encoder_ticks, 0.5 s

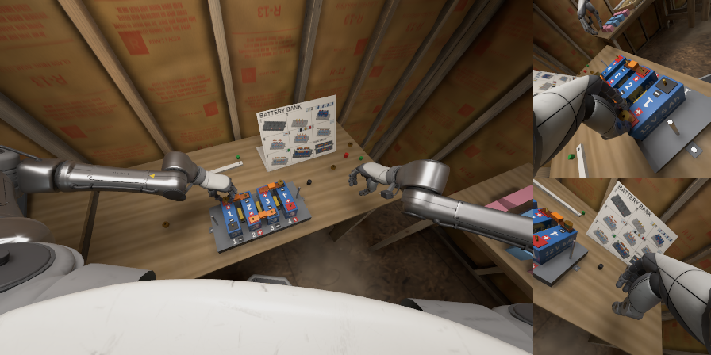R joints 25 78 -58 131 30 -44 51, 504 -299 194, 0 0 -100, 90 44 0, 28, tips 15 29 134, 26 73 135, 7 73 135, -11 43 71. L joints 45 71 -84 128 58 -29 -5, 445 204 128, 0 0 -100, -22 97 0, 15, tips 16 -34 134, 27 -67 135, 6 -64 134, -11 -45 60. Torso joints 923. Base. Head 5 55. Camera 126 8 760, 57 5 -82, 9 -100 0
2336,2940,1386,3542,2391,1548,2628,28,15,29,134,26,73,135,7,73,135,-11,43,71,2564,2861,1092,3508,2712,1717,1988,15,16,-34,134,27,-67,135,6,-64,134,-11,-45,60,923,0,0,2048,2109,2675

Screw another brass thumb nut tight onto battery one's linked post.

2334,2942,1387,3543,2391,1549,2629,28,14,28,134,26,73,135,7,73,135,-11,43,72,2762,2752,1039,3350,3316,1444,1115,0,19,-64,122,22,-49,127,6,-53,129,-11,-46,60,923,0,0,2048,2110,2675
